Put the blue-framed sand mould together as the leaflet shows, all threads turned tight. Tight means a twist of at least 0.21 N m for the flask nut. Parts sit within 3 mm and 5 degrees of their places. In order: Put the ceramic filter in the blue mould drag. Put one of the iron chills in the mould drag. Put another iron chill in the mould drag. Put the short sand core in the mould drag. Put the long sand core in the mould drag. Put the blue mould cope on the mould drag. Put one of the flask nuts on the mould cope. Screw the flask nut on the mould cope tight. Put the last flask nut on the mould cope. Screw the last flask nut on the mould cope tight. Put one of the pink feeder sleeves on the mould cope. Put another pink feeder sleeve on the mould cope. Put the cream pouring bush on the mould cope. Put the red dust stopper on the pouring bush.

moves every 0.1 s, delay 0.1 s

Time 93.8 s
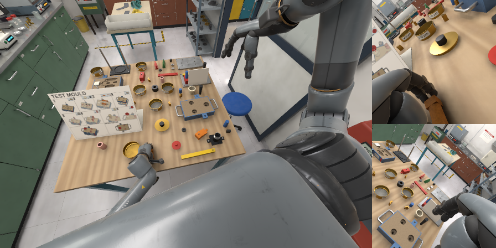C558 R541558344500600500463500593096t517487622i529606623m506607625r487540567e602578301 L450679308501600501528500404073t517499624i528409625m506410625r487460566e419615203 E478558

Li500504500m500505500
Lt500498500i500504500m500505500
Lt500502500i500504500m500499500
Lt499500500i500499500m500501500
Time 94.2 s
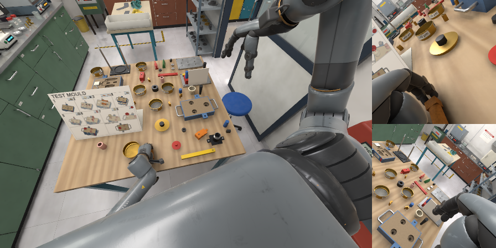C558 R541558344500600500463500593096t517487622i529606623m506607625r487540567e602578301 L450679308501600501528500404070t517499624i527413625m506413625r487460566e419615203 E478558

Lt500494500i500501500m500502499r500500499
Lt500488501i500503500m500506499r500500497
Lt500488500i500505500m500506499
L500498500i500506500m500507499r500500497
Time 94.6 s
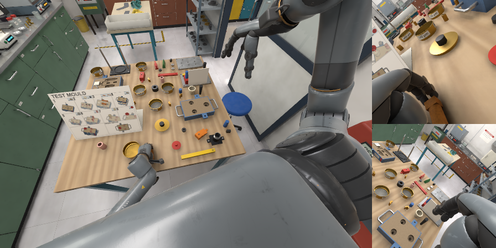C558 R541558344500600500463500593096t517487622i529606623m506607625r487540567e602578301 L450679308501600501528500404068t517498624i527413625m506413624r487460564e419615203 E478558

L500490500r500500497
L500480500e493497500
L500467500r500500497
L500457500
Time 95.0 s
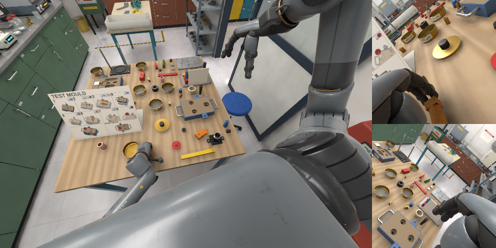C558 R541558344500600500463500593096t517487622i529606623m506607625r487540567e602578301 L450671308501600501528501404068t516498624i527414625m506414624r487460561e417613203 E478558

L500452500t501489501r500499497
L500449500
L501448500e493499509
L500449500r500499499
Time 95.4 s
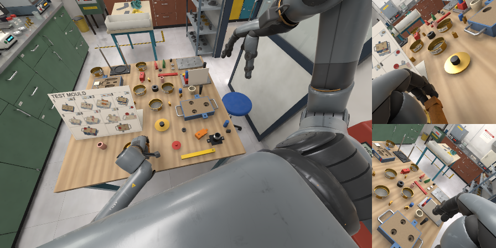C558 R541558344500600500463500593096t517487622i529606623m506607625r487540567e602578301 L450649308501600501528501404068t517498624i527414625m506414624r487459558e414613204 E478558

L500449500
L500448500
L499448501
L497449501
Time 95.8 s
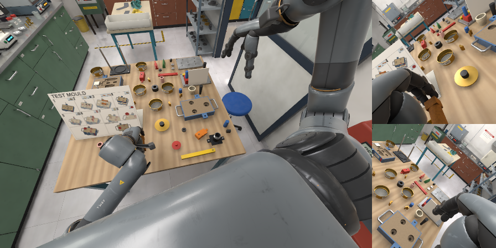C558 R541558344500600500463500593096t517487622i529606623m506607625r487540567e603578301 L450629308501600501528501404068t517498624i527414625m506414624r487458557e414613209 E478558

L491451503500501501500
L483454506500503501500e525511527
L471463509499504500500e530512522
L461474510499504500500e510503517
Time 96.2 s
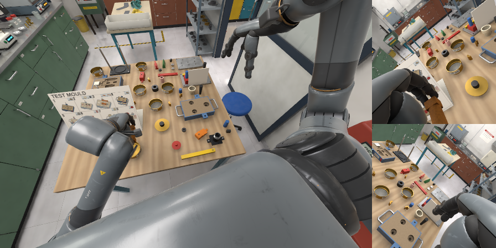C558 R541558344500600500463500593096t517487622i529606623m506607625r487540567e602578301 L442607310501600500524500403068t517498624i527414625m506414624r487458557e421617223 E478558

L454485512500505500500
L450494513500505500500
L451498513501505501500
L455499512501505501500
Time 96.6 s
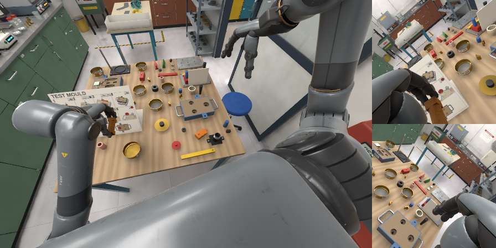C558 R541558344500600500463500593096t517487622i529606623m506607625r487540567e603578301 L422603316501600500516500401068t517498624i527414625m506414624r487458557e417615226 E478558

L465499510500504500500
L475499507500503500500
L487500503
hold
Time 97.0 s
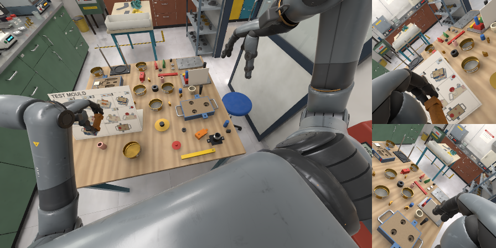C558 R541558344500600500463500593096t517487622i529606623m506607625r487540567e603578301 L410603319501600500511500401068t517498624i527414625m506414624r487458557e413613227 E478558

hold
L501499500
hold
R499500500500500501500
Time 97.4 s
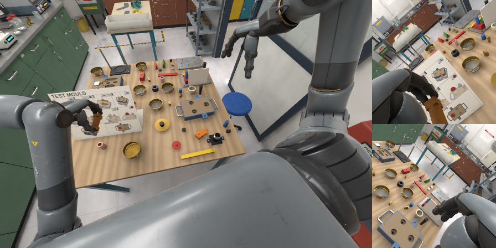C558 R541558344500600500463500593096t517487622i529606623m506607625r487540567e602578301 L410603319501600500511500401068t517498624i527414625m506414624r487458557e413613227 E478558

R497501500499500502500
R493503499497500505500e500502499
R490504499496501507500e501503497
R487505499495501510500e500504496
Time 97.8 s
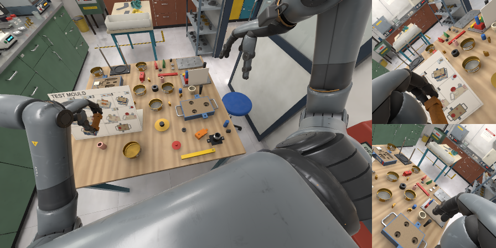C558 R538559343494600496464501593096t517487622i529606623m506607625r487540567e602579300 L410603319501600500511500401068t517498624i527414625m506414624r487458557e413613227 E478558

R483505498493502513500e499506496
R480505497491502516500e499508495
R477505496489503518500e499509494
R475504495486504520500e498510494
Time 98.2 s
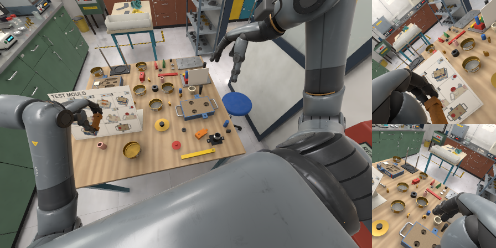C558 R530561342474596486466505594096t517487622i529606623m506607625r487540567e602581299 L410603319501600500511500401068t517498624i527414625m506414624r487458557e413613227 E478558

R473502494482505523500e498511492
R473500494479507526500e498513490
R473497495476509527500e498514489
R475494497472510528500e498514488
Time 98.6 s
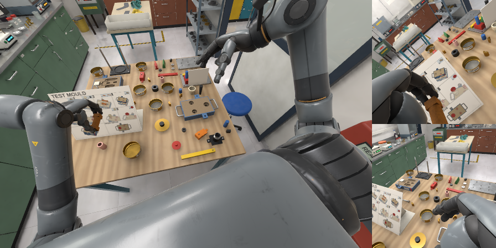C558 R517561339441573466470520593096t517487622i529606623m506607625r487540567e602585296 L410603319501600500511500401068t517498624i527414625m506414624r487458557e414613227 E478558

R477490500467511530500e498514487
R480487504462512532500e497515485
R486486511458513533500e497515483
R492487518453514533500e497516481
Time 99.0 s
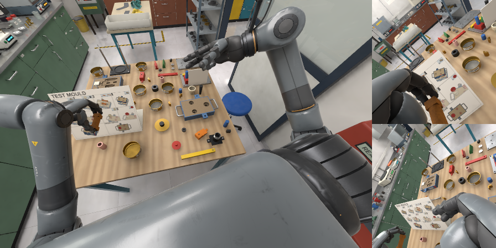C558 R505553340411508456467557576096t517487622i529606623m506607625r487540567e600593289 L410603319501600500511500401068t517498624i527414625m506414624r487458557e414613227 E478558

R499490526447515533500e496516480
R507496535443515534500e496515479
R515507543440515534500e496515477
R522521550436514535500e495515476
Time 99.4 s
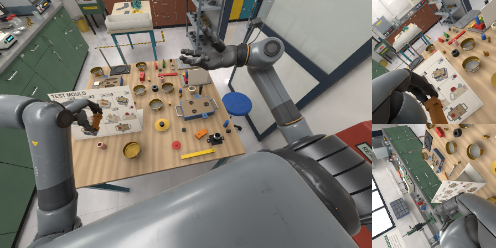C558 R508550357419441501443578524096t517487622i529606623m506607625r487540567e599599280 L410603319501600500511500401068t517498624i527414625m506414624r487458557e413613227 E478558

R528538554433514537500e495514474
R533558554430515539500e495513472
R537581549427517540500e495511471
R537603538429520538500e497507472
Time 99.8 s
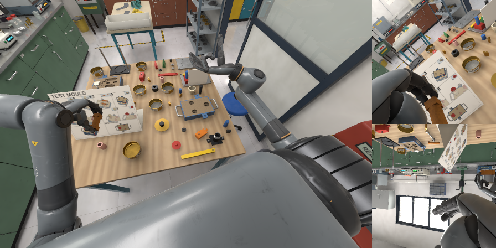C558 R521569379459443571410540481096t517487622i529606623m506607625r487540567e597603272 L410603319501600500511500401068t517498624i527414625m506414624r487458557e413613227 E478558

R532613523440523526500e504500478
R524606507459522501500e514489490
R520588497479515472500e523478504
R521570492493506453500e528470513
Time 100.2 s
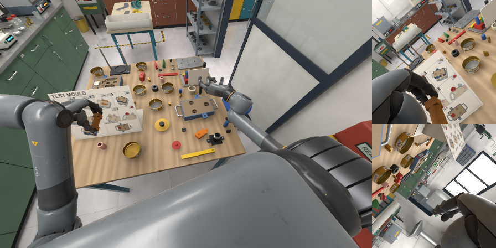C558 R536621388500507600402518498096t517487622i529606623m506607625r487540567e601601264 L410603319501600500511500401068t517498624i527414625m506414624r487458557e414613227 E478558

R527558489498499445500e528467517
R533553484496493443500e525464519
R541545485493492446500e521464522
R543535492489493453500e514468527
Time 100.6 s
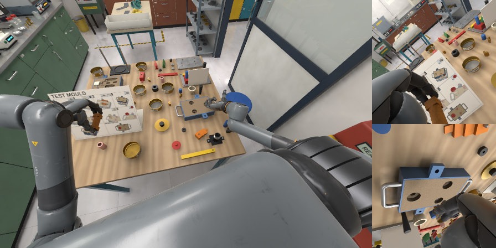C558 R551645382500512599446584490096t517487622i529606623m506607625r487540567e611587271 L410603319501600500511500401068t517498624i527414625m506414624r487458557e413613227 E478558

R535523504485495466500e505476531
R522511513484498479500e498484532
R511504515484499488500e495488531
R504500512483499493500e494489529
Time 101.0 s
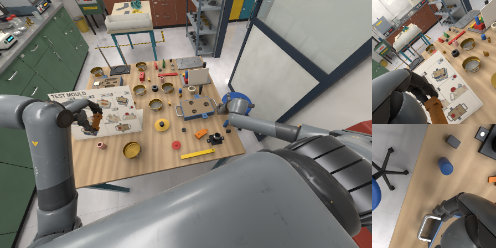C558 R563652385503533595481593469096t517487622i529606623m506607625r487540567e612579283 L410603319501600500511500401068t517498624i527414625m506414624r487458557e413613227 E478558

R500498508483498495500e493488527
R497497503483496496500e493488524
R494495500482494498500
R492494496482493499500
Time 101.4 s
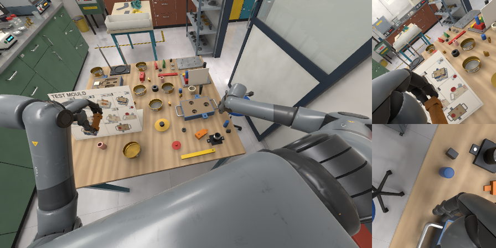C558 R562652387501555583490583445096t517487622i529606623m506607625r487540567e609574294 L410603319501600500511500401068t517498624i527414625m506414624r487458557e413613227 E478558

R491493493483493500500e494487518
R492493490483493500500e495486516
R494493485482493501500e495486515
R499495480481494500500e496487512
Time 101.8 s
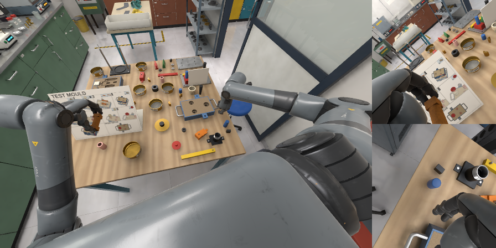C558 R559650382492575566497566425096t517487622i529606623m506607625r487540567e607568301 L410603319501600500511500401068t517498624i527414625m506414624r487458557e414613227 E478558

R504496475480496499500e497489509
R510497471479498498500e499488506
R514498469479499497500e499488506
R517497468479500496500e499489505
